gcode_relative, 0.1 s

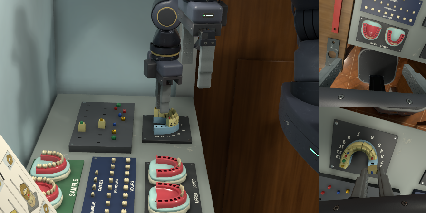R 444 -192 79, 0 -1 -100, -16 99 -1, 16. L 451 96 275, 0 0 -100, 0 -100 0, 110. Base. Camera 686 934 580, -19 -90 -40, -98 19 4

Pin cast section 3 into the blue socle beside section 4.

T1 G91 G1 X0.1 Y-0.4 Z-0.6 A0.0 B-0.1 C-0.2 S15.0
